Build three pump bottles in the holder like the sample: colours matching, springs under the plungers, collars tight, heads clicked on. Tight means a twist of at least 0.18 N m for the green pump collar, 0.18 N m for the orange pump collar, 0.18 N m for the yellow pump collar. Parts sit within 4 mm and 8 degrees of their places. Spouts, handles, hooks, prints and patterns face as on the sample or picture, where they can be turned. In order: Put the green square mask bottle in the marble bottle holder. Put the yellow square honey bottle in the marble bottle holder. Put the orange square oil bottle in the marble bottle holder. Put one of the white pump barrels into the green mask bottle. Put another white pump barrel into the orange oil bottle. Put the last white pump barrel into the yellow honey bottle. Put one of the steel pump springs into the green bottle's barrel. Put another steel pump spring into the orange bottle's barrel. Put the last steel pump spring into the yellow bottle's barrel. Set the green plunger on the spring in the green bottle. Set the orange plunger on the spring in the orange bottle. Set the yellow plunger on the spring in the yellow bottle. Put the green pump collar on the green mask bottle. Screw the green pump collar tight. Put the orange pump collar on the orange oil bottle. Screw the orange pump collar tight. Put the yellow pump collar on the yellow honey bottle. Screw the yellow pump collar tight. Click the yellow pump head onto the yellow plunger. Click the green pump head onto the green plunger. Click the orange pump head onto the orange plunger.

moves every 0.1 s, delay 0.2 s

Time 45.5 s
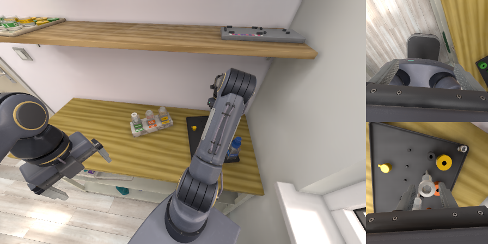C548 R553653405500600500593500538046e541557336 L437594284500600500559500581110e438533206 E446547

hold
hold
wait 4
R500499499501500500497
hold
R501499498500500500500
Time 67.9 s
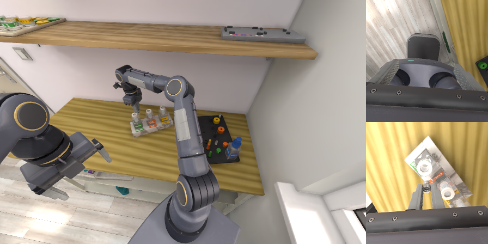C548 R430637398500600499524501597015e495575354 L437594284500600500559500581110e439533206 E446547

hold
R500499499
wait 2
R500503498
R500507499
R500509499
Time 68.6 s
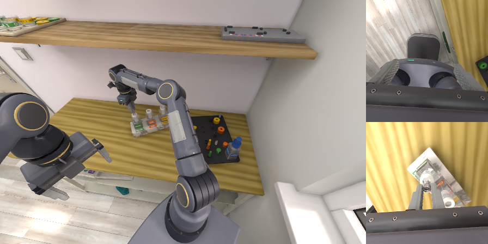C548 R426638399500600500524500597015e491577355 L437594284500600500559500581110e439533206 E446547

R501510499
R501512498
R500512498
R500507499
R501501499
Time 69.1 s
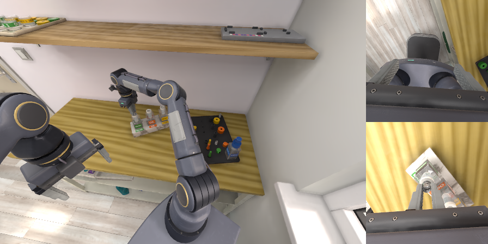C548 R426644399500600500524500597015e491579356 L437594284500600500559500581110e439533206 E446547

hold
hold
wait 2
R500499499500500500510
hold
hold
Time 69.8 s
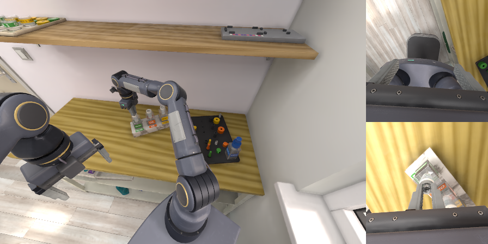C548 R426645399500600499524501597015e491579356 L437594284500600500559500581110e439533206 E446547

hold
hold
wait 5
R501499498
hold
hold
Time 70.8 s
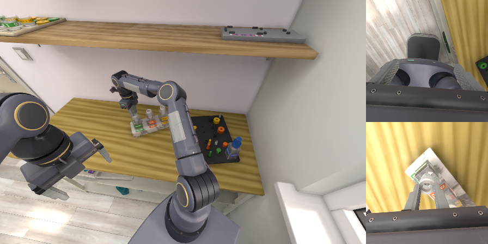C548 R426645399500600499524501597025e492579356 L437594284500600500559500581110e439533206 E446547

hold
R503493498
R508488496500500500503
R521489493
R534494490
R548499488e546478494
